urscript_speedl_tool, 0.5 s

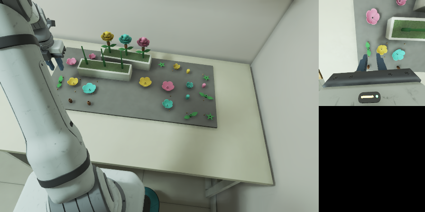R -370 631 572, 0 100 0, 100 0 4, 26. Base. Camera 738, 7 84 54, 100 -8 0

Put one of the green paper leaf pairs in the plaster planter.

speedl(in_tool([-0.005, -0.020, 0.069, -0.01, 0.00, -0.06]), a=5)
rq_move(194)
set_base([0.000, 0.000, 0.000])
